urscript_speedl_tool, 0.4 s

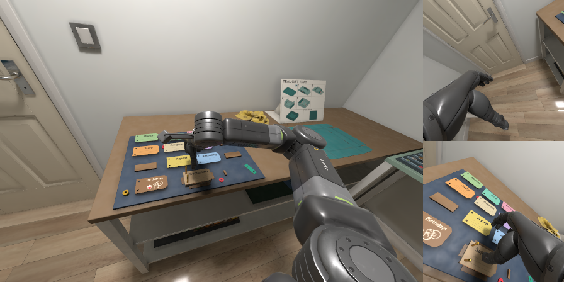R -37 379 376, -2 100 0, -29 -1 96, 69, tips 15 5 124, 24 89 125, 7 89 125, -10 40 66, -22 40 59. L -554 181 -104, 0 100 0, 61 0 -80, 96, tips 15 12 123, 21 -106 124, 4 -106 125, -13 -107 122, -28 -104 102. Base. Head -38 30. Camera 470, 7 61 79, 99 -11 0

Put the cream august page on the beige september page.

speedl(in_tool([0.070, 0.197, 0.031, -0.01, -0.03, 0.00]), a=5) # right
rq_move(72) # right
set_thumb([0.000, 0.000, 0.000]) # right
set_index([0.000, 0.000, 0.000]) # right
set_middle([0.000, 0.000, 0.000]) # right
set_ring([0.000, 0.000, 0.000]) # right
set_little([0.000, -0.001, 0.003]) # right
speedl(in_tool([0.000, -0.002, 0.001, 0.00, 0.00, 0.00]), a=5) # left
rq_move(0) # left
set_thumb([0.000, 0.000, 0.000]) # left
set_index([0.000, 0.000, 0.000]) # left
set_middle([0.000, 0.000, 0.000]) # left
set_ring([0.000, 0.000, 0.000]) # left
set_little([0.000, 0.000, 0.000]) # left
set_base([0.000, 0.000, 0.000])
set_head([0.00, 0.00])
